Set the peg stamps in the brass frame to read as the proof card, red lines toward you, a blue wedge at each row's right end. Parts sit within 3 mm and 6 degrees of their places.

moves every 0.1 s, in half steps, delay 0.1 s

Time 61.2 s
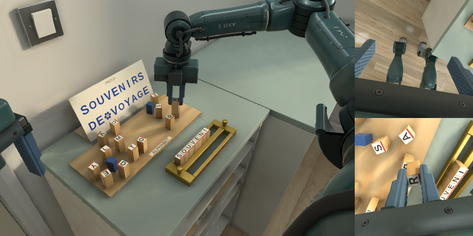C541 R502615396499600501599501487019e578552400 L450572288500600499538501592110e464528216

R598508466501564498500
R576514475501548498500
R549516484498532499500
R522510493498516499500
hold
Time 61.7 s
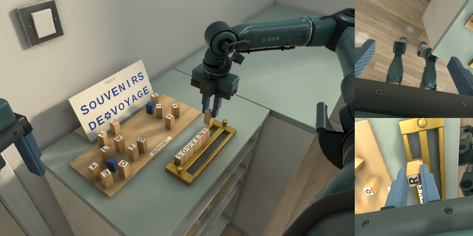C541 R524617388499600500581501442019e600560398 L450572288500600499538501592110e464528216

R500500500
hold
R500502500
R499508502
R501516503
R501530503
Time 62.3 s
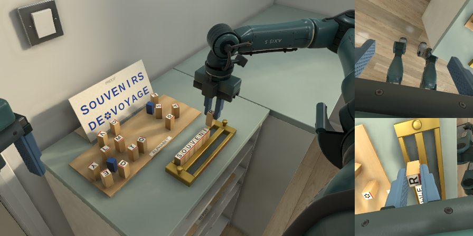C541 R525618388500600500580500440019e600560397 L450572288500600499538501592110e464528216

R499542502
R498544499
R499538497
R497530497
R497524497
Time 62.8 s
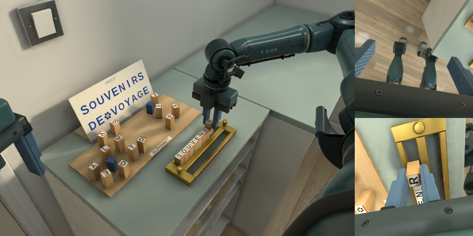C541 R525628388500600500580500440019e599561398 L450572288500600499538501592110e464528216

R496518499
R498510499
hold
hold
R500502500500500500510
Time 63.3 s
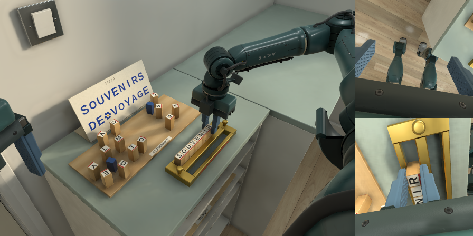C541 R524632388500600500580500440019e598561398 L450572288500600499538501592110e464528216

hold
hold
hold
R500486500
R500464500
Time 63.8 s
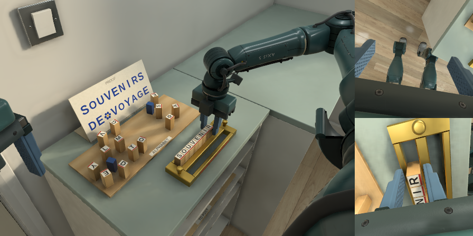C541 R524632388500600500580500440029e598561398 L450572288500600499538501592110e464528216

R490456503500494500500
R477464511500486500500
R452478525500470500500e452478508
R425488540500452500500e425466513
R407494549500440500500
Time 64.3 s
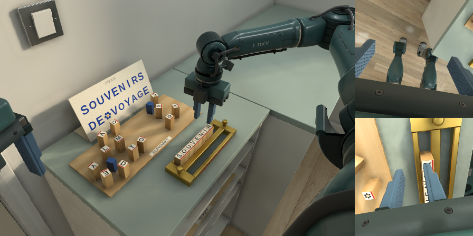C541 R517623391500600500588500453029e594559399 L450572288500600499538501592110e464528216

R402498551500436500500
R405500550500438500500
R405500548501440503500
R421500539501448503500
R445500528501464503500
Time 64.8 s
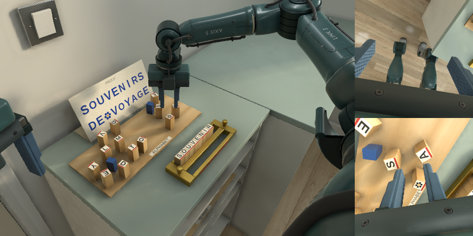C541 R492623404500600500600500507029e568552400 L450572288500600499538501592110e464528216

R470500517500480500500
hold
hold
hold
R500500500
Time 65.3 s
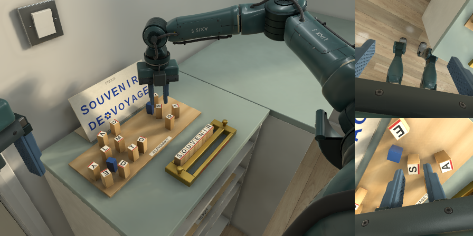C541 R486623407500600500598500521029e560553398 L450572288500600499538501592110e464528216

R500502500500500500503
R500508500
R502518501
R502526501
R502530501
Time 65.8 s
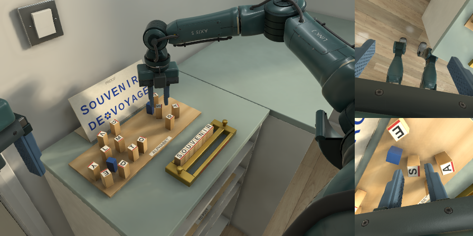C541 R486625407500600500598500521032e560553398 L450572288500600499538501592110e464528216

R499524502e501500498
R499516502
R500506500
hold
hold
